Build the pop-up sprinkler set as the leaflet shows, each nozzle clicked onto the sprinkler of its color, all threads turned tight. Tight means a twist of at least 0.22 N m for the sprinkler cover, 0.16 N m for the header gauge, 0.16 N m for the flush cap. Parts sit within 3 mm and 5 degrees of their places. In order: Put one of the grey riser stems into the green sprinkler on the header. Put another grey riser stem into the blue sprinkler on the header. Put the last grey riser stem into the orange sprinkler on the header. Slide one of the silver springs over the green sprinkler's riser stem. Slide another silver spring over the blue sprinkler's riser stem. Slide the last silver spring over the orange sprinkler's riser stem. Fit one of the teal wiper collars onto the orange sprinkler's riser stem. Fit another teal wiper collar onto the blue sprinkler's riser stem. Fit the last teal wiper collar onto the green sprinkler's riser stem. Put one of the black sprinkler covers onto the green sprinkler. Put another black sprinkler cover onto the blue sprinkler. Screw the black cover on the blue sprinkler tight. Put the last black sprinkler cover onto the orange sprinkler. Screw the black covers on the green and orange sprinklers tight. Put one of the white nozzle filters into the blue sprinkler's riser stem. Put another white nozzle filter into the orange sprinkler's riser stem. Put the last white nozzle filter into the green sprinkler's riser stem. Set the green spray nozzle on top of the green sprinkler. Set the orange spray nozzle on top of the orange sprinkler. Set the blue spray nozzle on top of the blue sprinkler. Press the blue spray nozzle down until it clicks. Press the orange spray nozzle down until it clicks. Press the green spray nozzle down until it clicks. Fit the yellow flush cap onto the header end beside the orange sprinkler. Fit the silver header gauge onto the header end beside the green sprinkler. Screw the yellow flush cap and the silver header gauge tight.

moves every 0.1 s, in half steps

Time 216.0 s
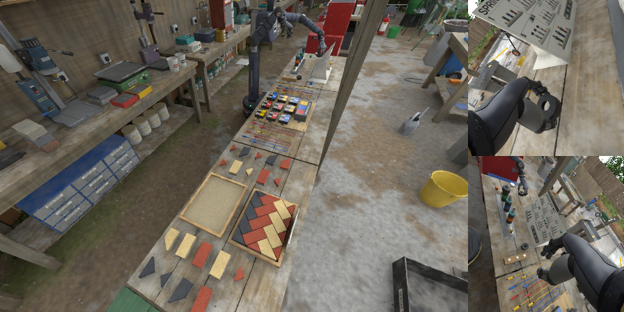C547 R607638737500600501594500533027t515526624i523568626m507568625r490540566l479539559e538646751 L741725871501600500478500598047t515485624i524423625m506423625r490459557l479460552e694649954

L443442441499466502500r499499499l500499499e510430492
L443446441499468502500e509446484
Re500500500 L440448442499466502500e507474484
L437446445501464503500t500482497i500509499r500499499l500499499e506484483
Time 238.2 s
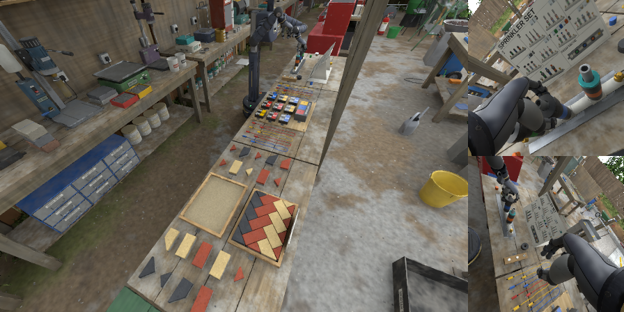C547 R607638737500600501594500533027t515526624i523568626m507568625r490540566l479539559e538646751 L675703837499600500418499557048t515485624i524423625m506423625r490460562l479461556e693666922

L500502500500602500500t501482497r500500497l500500498
L500502500499602502500
L499502502499600502500t499481497r500499497l500500498e508456554
L499502502497594501500
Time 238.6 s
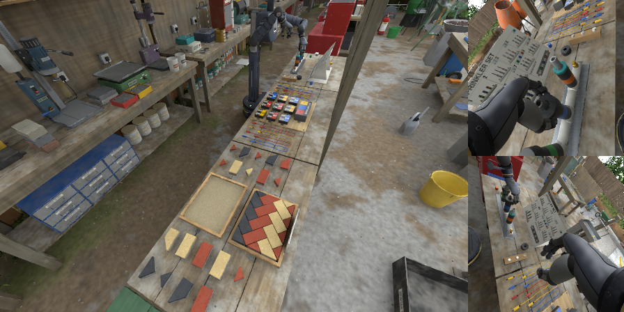C547 R607638737500600501594500533027t515526624i523568626m507568625r490540566l479539559e538646751 L675703837500600501480499598048t516485624i524423625m506423625r491460559l479461553e696657937

L500500500497586501500
L502500501499580502500t500482497r499499498l500499499
L503500499499580502500
L501500498500582500500
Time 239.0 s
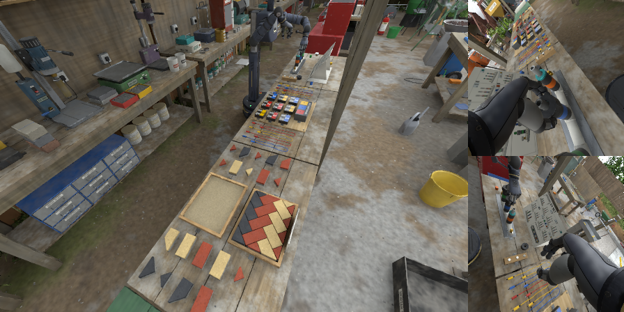C547 R607638737500600501594500533027t515526624i523568626m507568625r490540566l479539559e538646751 L675703837500600500542500591048t515485624i524423626m506422625r490458557l479459552e697653936

L501502498500588500500t499482497r500498499l500499499
L501502498500596500500
L501500498500602500500e497500415
L501500498502604501500
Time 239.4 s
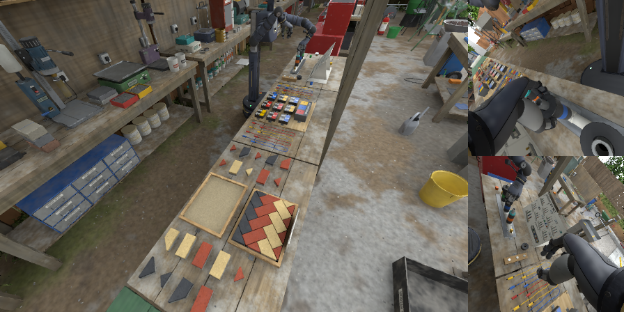C547 R607638737500600501594500533027t515526624i523568626m507568625r490540566l479539559e538646751 L675703837500600500591500542047t515485624i524423626m506422625r490457556l478458551e697655922

L501500498502580501500t499491499i500505499m500504499
L501500498502538501500t500501500i500501500m500501500
L500500500500488500500t500502500i500499500m500499500
L500500500500438500500t499503500i499498500m500497500e508502554
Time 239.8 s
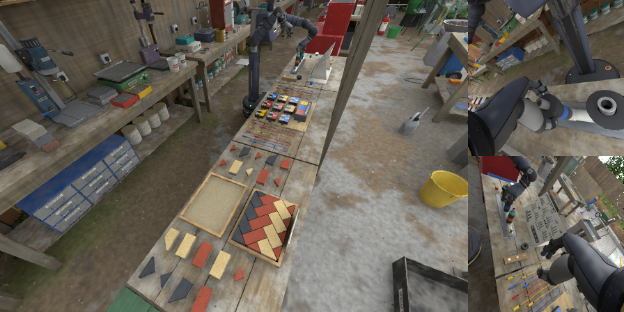C547 R607638737500600501594500533027t515526624i523568626m507568625r490540566l479539559e538646751 L675703837500600500599500513050t516487624i524421626m506422626r490457556l478458551e696655914

L499502502502408501500t500503500i499496500m500496500
L501500503502398501500t500504500i500494500m500495500r500502502l500501501
L499500502500400500500t500503500r500503504l501503503e504486579
L497500501500410500500t500501500i500498500r500502507l501502505
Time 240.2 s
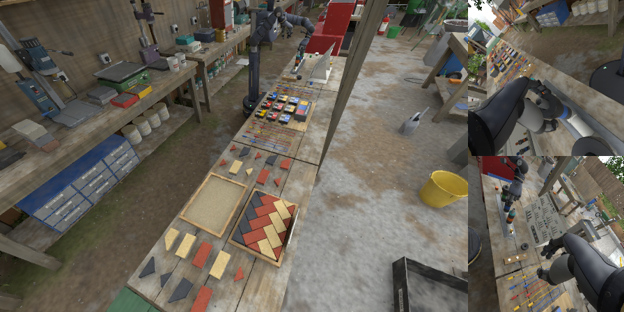C547 R607638737500600501594500533027t515526624i523568626m507568625r490540566l479539559e538646751 L675703837500600500565500576060t515491624i524416626m506417625r490459558l478460552e697653932

L498498499500416500500l500501503
L498500499500418500500r500500503l500500502e492520532
L498500499500418500500r500500502l500500502e483562519
L500502500500414500500r500500502
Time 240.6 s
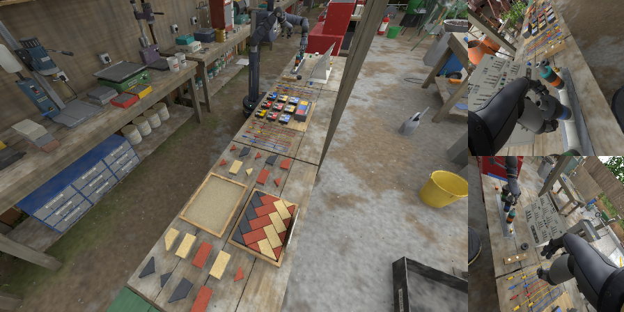C547 R607638737500600501594500533027t515526624i523568626m507568625r490540566l479539559e538646751 L674703837500600500508500600060t515491624i524415626m506416625r490460563l478461556e695658939

L502500501500410500500r500500502e488544479
L501500498502406501500r500500502l501500502
L501500498502400501500
L501500498503396499500t500495500i500504500m500505500l500500502
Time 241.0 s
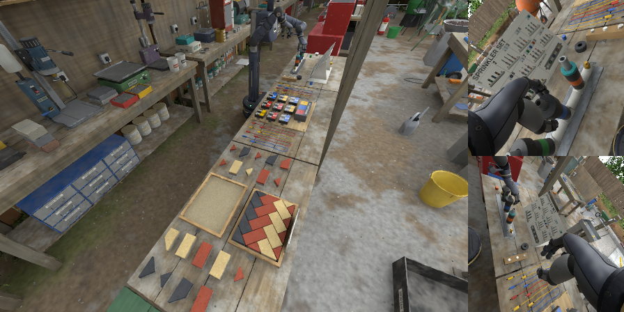C547 R607638737500600501594500533027t515526624i523568626m507568625r490540566l479539559e538646751 L675703837498600500441499581060t515491624i524415626m506416625r490460566l479461559e693667931

L500500500503396499500l500500501e481532401
L500500500503412499500t500495500i500504500m500505500
L500502500503452497500t499496500i500505500m500505500
Lt500501500i500505500m500502500
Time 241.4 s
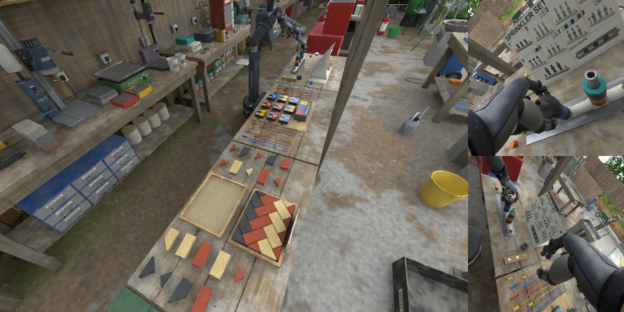C547 R607638737500600501594500533027t515526624i523568626m507568625r490540566l479539559e538646751 L675703837499600499406500534051t515487624i524421626m506421626r490460566l479461559e689673915

Li500505500m500500499
L499500502502500501500t501498500i500501500m500502500
Lt500490499i499503499m500505499r500500499l500500499
L500502500500516500500t501484498i499507498m500508498r500500497l501500497
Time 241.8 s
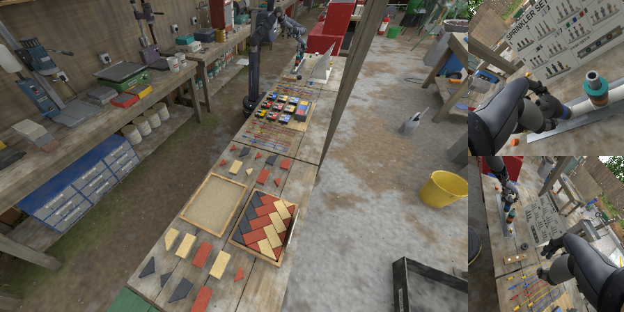C547 R607638737500600501594500533027t515526624i523568626m507568625r490540566l479539559e538646751 L675703837499600500406499533050t515487624i524422626m506422626r490460566l479461559e689672914

L500502500500556500500t501482497i499510498m500510497
L499500502500590500500t501483498m500509498r500500497l501499497e523466585
L499500502499602502500t501482497m500509498r500500497l501499497
L499500502499602502500
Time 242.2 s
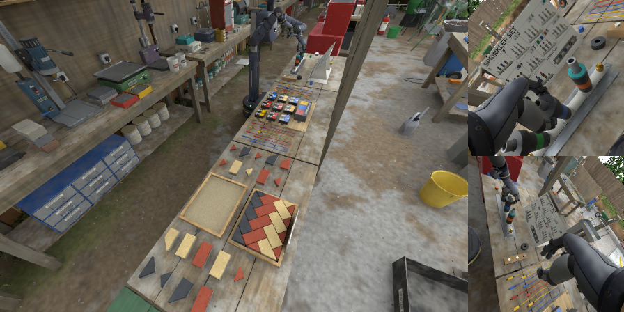C547 R607638737500600501594500533027t515526624i523568626m507568625r490540566l479539559e538646751 L675703837499600501439499579048t515486624i524423625m506423625r490460562l479460555e693667929

L499500502497600501500r500500497l500500498
L500502500497598501500e513450543
L502500501497592501500t500483498r500499497l500500498
L502500501499588502500
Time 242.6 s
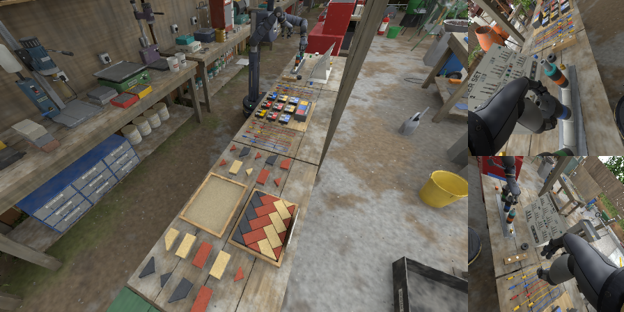C547 R607638737500600501594500533027t515526624i523568626m507568625r490540566l479539559e538646751 L674703837500600500508500600048t515486624i524423625m506423625r491459559l479460553e695657939

L503500499499586502500
L503500499499586502500r499499498l500499499
L503500499499590502500
L503502499500598500500
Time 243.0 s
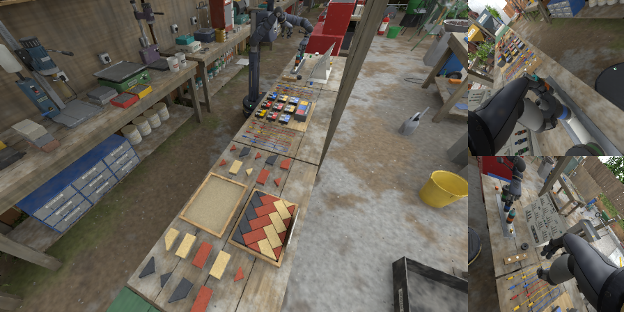C547 R607638737500600501594500533027t515526624i523568626m507568625r490540566l479539559e538646751 L675703837500600501567500574048t516486624i524423625m506423625r490458556l479459551e696657931

L501502498500602500500
L501500498499604502500i499510499r500499499l500499499
L501500498499584502500t499490499i499505500m500505499r500499500l500499500e491492422
L501500498502542501500t500499500i500501500m500501500r500501500l500500501
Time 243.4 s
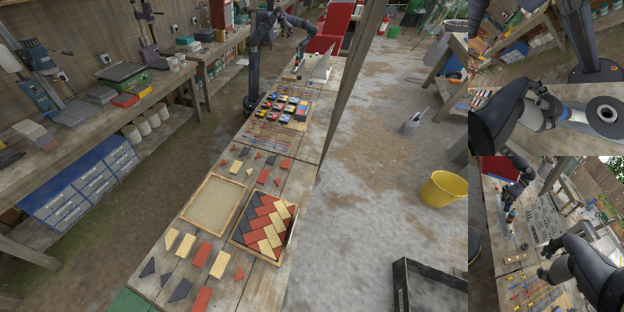C547 R607638737500600501594500533027t515526624i523568626m507568625r490540566l479539559e538646751 L675704837500600499599501512048t517486624i524423625m506423625r490458556l478458551e695657914

L500500500502492501500t500501500i500499500m500499500r500501500l500501501
L500500500502442501500t499503500i500498500m500497500
L500502500500410500500t499503500i500496500m500496500e509504583
L501500503500400500500t499504500i500495500m500495500r500500502l501500501
